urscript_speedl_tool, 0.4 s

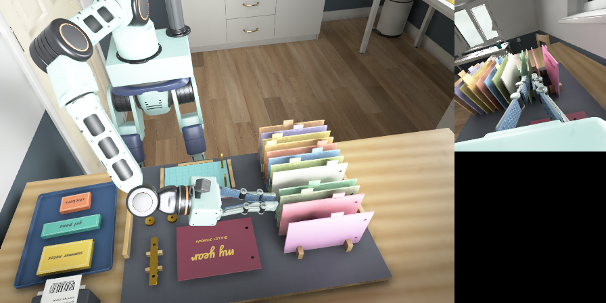R 65 608 419, 96 26 13, 13 0 -99, 11. Base. Camera 745, -3 72 69, 100 5 0

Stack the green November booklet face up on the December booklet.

speedl(in_tool([-0.001, 0.007, 0.032, 0.03, -0.01, -0.02]), a=5)
rq_move(235)
set_base([0.000, 0.000, 0.000])
